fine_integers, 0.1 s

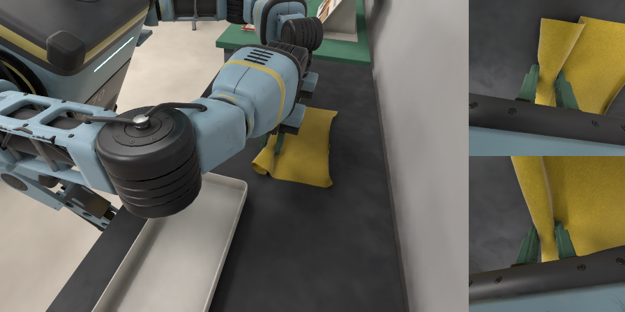R 533 -42 17, 0 0 -100, 98 -21 0, 24. L 565 100 17, 0 -1 -100, 98 -21 0, 24. Camera 522 -499 444, -11 69 -71, 98 17 1
53350,-4153,1683,24436,19732,-55,2444,56538,9976,1691,24424,19735,-109,2429

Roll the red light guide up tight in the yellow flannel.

52129,-3877,3880,24713,20134,-726,0,55399,10212,3989,24726,19981,-719,0
